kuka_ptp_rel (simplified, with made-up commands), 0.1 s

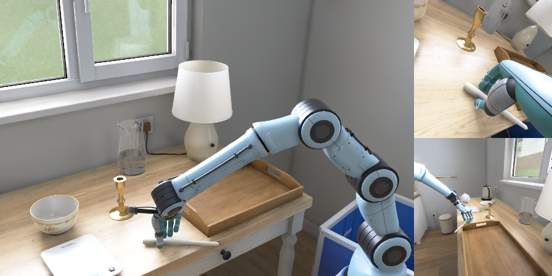R joints 39 21 19 86 -44 62 115, 697 -521 20, 2 -3 -100, -64 -77 1, 30, tips 18 33 147, 25 80 148, 5 81 148, -15 83 145, -33 85 130. Camera 1404 346 869, -66 -63 -41, -70 71 4

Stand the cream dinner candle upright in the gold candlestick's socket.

GRIP(34.9)
